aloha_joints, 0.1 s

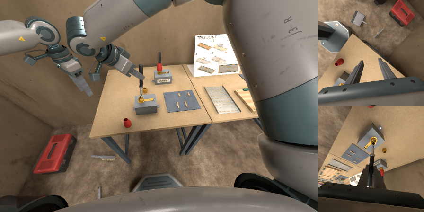R joints 125 -7 -111 97 -82 93 -35, 572 45 241, 45 -44 -78, 76 65 6, 17. L joints 110 55 -103 107 -78 90 -168, 569 330 173, 0 0 -100, 63 77 0, 56. Torso joints 684. Camera 132 -3 544, 63 -6 -77, -9 -100 0
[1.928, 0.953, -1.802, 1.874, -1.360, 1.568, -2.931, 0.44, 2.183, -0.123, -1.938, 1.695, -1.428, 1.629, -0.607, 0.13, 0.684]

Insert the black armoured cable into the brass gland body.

[1.927, 0.950, -1.805, 1.876, -1.364, 1.566, -2.927, 0.44, 2.192, -0.234, -1.956, 1.623, -1.418, 1.701, -0.649, 0.00, 0.684]
